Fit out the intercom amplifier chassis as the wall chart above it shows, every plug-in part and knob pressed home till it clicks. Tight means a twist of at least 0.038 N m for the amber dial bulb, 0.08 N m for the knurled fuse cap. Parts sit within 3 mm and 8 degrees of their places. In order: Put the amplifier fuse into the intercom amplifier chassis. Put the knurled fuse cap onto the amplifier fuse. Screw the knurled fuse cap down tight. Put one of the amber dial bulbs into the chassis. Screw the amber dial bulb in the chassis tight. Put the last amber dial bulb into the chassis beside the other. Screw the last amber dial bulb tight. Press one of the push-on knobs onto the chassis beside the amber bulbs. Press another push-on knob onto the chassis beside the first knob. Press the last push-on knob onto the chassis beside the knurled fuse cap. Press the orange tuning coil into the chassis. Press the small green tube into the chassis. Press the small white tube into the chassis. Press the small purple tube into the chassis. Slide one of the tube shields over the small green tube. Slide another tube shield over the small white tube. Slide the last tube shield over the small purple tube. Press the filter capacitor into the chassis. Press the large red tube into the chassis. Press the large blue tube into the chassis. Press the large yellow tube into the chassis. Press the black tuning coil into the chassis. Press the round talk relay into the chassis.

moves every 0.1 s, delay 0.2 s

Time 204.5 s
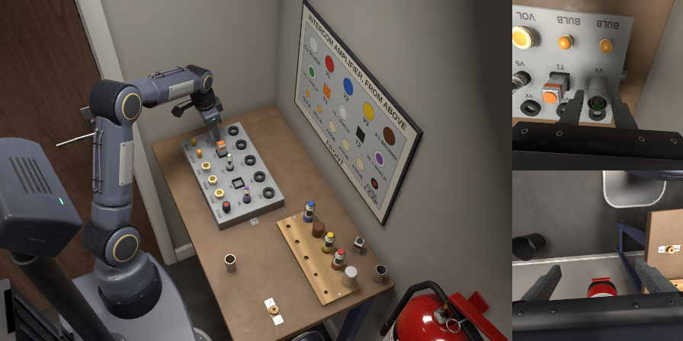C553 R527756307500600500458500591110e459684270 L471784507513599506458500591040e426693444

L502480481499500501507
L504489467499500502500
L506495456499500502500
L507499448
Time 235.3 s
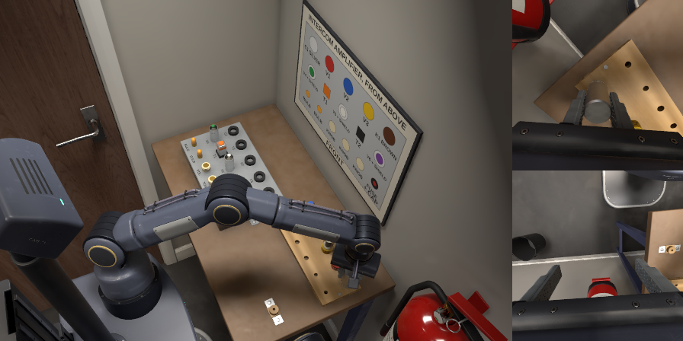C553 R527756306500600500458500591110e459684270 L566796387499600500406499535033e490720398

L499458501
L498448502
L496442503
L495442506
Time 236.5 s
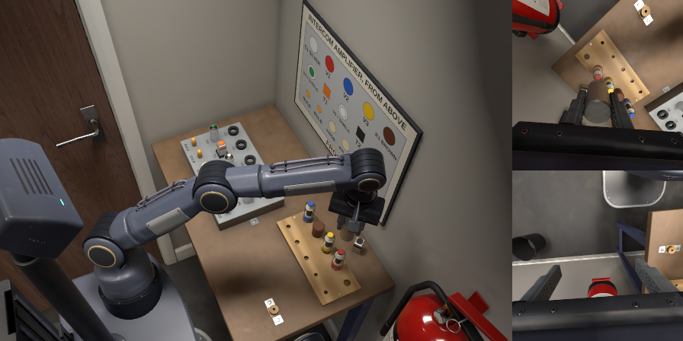C553 R527756306500600501458500591110e459684270 L558750400499600500407499535033e481708402

L469509547
L468510549
L468510549
L468509549
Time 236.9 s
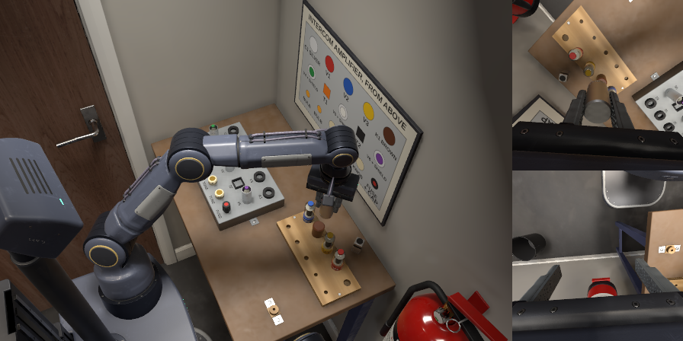C553 R527756306500600501458500591110e459684270 L546755419500600500406500535033e467697414

L468509550
L468510550
L469510548
L468510549
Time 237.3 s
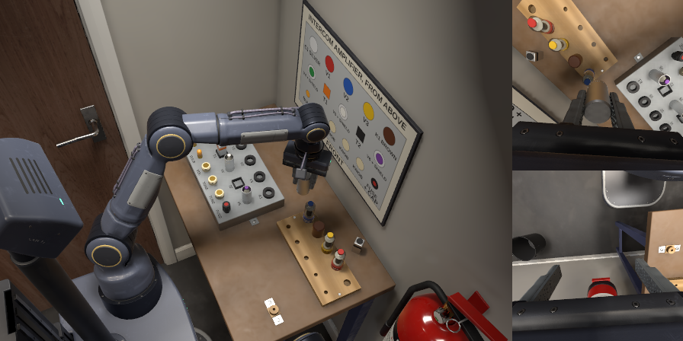C553 R527756306500600500458500591110e459684270 L533759440500600500407500535033e457693423

L468509549
L469509548e482501519
L468510549
L468510549
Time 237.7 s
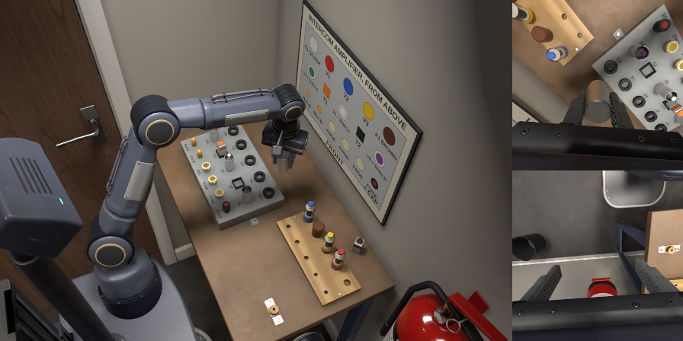C553 R527756306500600500458500591110e459684270 L520764460500600500406500535033e449692431

L469509548
L469509547
L469510548
L468510549
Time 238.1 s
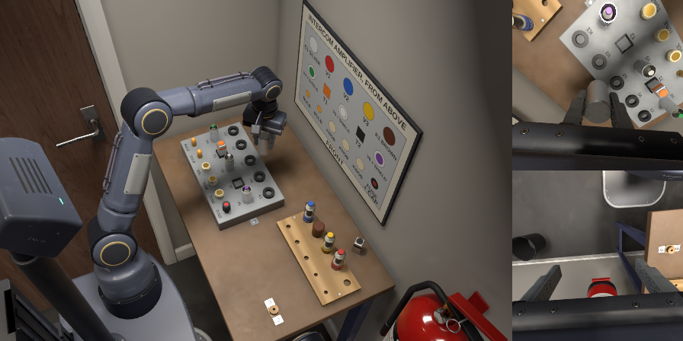C553 R527756306500600500458500591110e459684270 L507768481500600500407500536033e444694438

L469510548
L469509547
L470509546
L474510540
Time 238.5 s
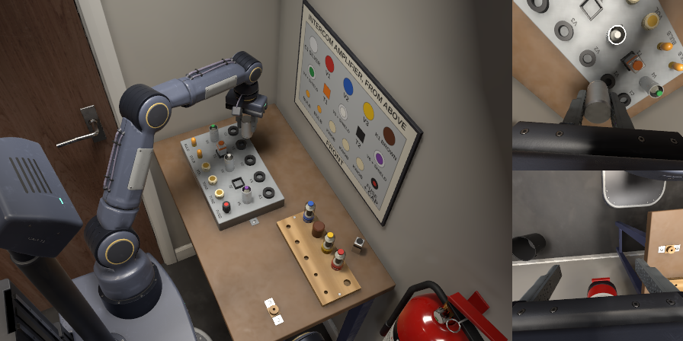C553 R527756307500600500458500591110e459684270 L495773501500600500407500536033e442698445

L480510530
L487509518
L494507508
L498504502
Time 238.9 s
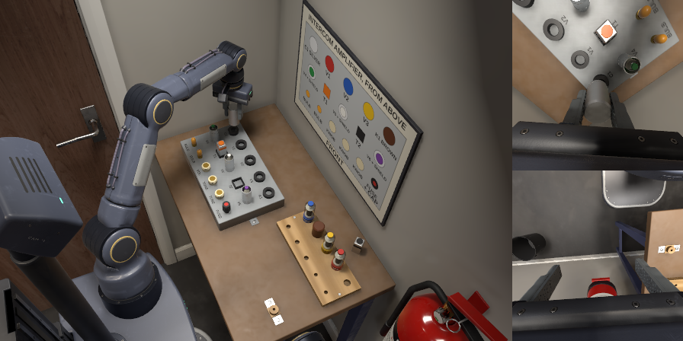C553 R527756307500600500458500591110e459684270 L486777515500600500406500535033e442704452

L499501500
hold
L499499499
L499500499
L500504498
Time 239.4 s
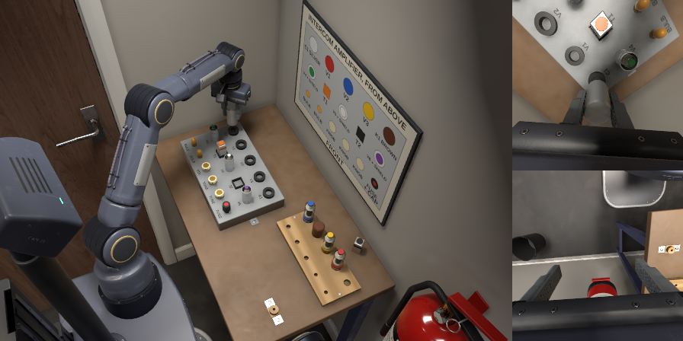C553 R527756307500600500458500591110e459684270 L486779515500600500406500535033e442704452

L500510497
L500513497
L499512499
L499509500
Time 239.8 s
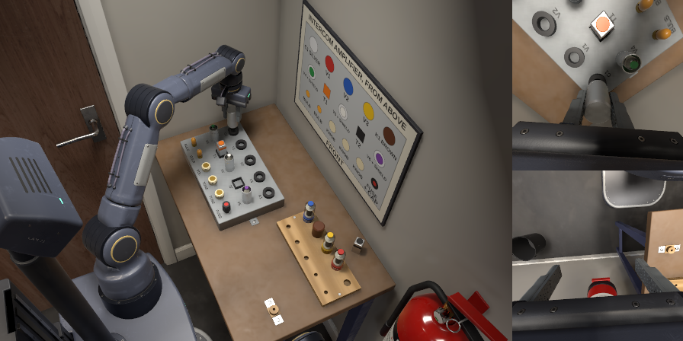C553 R527756307500600500458500591110e459684270 L486782515499600500406500535033e442705453

L499506499
L500504499
L499504498
L499506498500500500500
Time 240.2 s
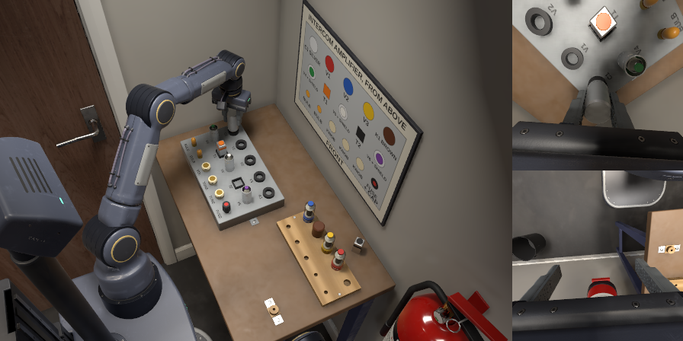C553 R527756307500600500458500591110e459684270 L486785515500600500406500535033e443705453

L499507498
L499508499
L499509499
L499511499
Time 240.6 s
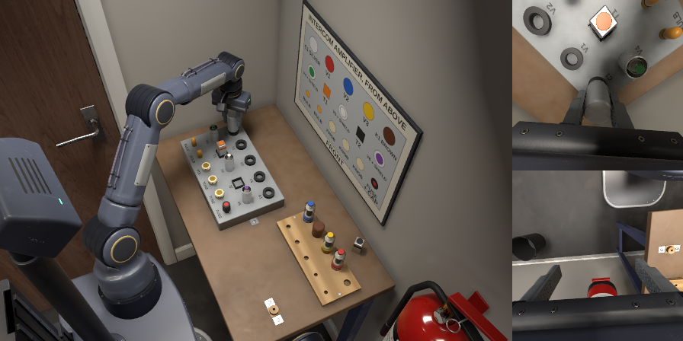C553 R527756306500600500458500591110e459684270 L486786515500600501406500535033e443705453

L499512499
hold
L499508498
L499503498
L499499498
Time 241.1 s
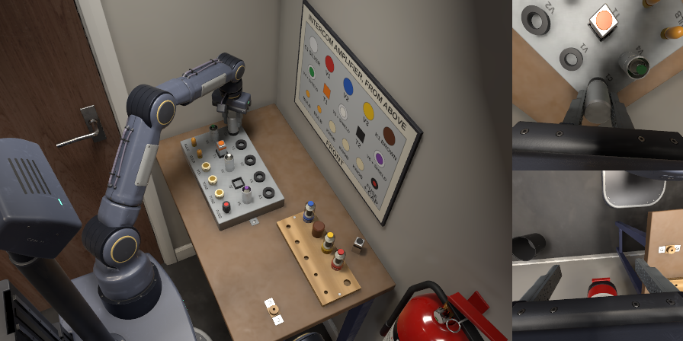C553 R527756306500600500458500591110e459684270 L486787515500600501406500535033e443706454

L499498498
L499497498
hold
hold
